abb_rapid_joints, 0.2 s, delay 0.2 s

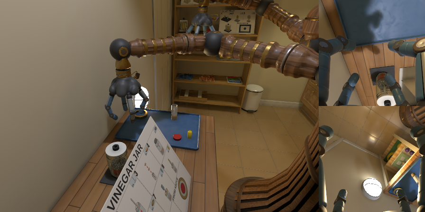R joints 55 109 -79 94 110 -99 -48, 688 -320 359, 0 0 -100, 0 100 0, 195, tips 0 -110 179, 109 0 179, 0 109 179, -109 0 179. L joints -27 93 89 83 -93 -91 -3, 767 392 159, 0 1 -100, -61 -79 0, 97, tips 0 58 179, 58 0 179, 0 -58 179, -58 0 178. Torso joints 315. Base. Camera 299 912 586, 44 -75 -50, -87 -50 -2
T_ROB_R: MoveAbsJ [55.1,109.3,-79.3,93.7,110.1,-98.7,-47.9], vmax, fine, tool0;
T_ROB_R: g_MoveTo 195.4;
T_ROB_R: Set_thumb [0.0,-109.6,178.9];
T_ROB_R: Set_index [109.4,0.0,179.0];
T_ROB_R: Set_middle [0.0,109.4,179.0];
T_ROB_R: Set_ring [-109.4,0.0,179.0];
T_ROB_L: MoveAbsJ [-27.4,92.5,88.8,83.2,-92.6,-91.1,-3.3], vmax, fine, tool0;
T_ROB_L: g_MoveTo 96.6;
T_ROB_L: Set_thumb [0.0,58.2,178.7];
T_ROB_L: Set_index [58.1,0.1,178.7];
T_ROB_L: Set_middle [-0.1,-57.9,178.6];
T_ROB_L: Set_ring [-57.7,-0.1,178.4];
Set_torso [315.1];
Set_base [0.0,0.0,0.0];

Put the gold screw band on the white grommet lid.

T_ROB_R: MoveAbsJ [55.1,109.3,-79.3,93.8,110.1,-98.7,-47.9], vmax, fine, tool0;
T_ROB_L: MoveAbsJ [-32.0,90.3,90.5,78.0,-90.1,-89.1,10.5], vmax, fine, tool0;
T_ROB_L: g_MoveTo 96.7;
T_ROB_L: Set_thumb [0.0,57.9,178.6];
T_ROB_L: Set_index [57.9,0.1,178.6];
T_ROB_L: Set_middle [-0.1,-58.7,178.5];
T_ROB_L: Set_ring [-57.9,-0.1,178.4];
Set_base [0.0,-0.1,0.0];
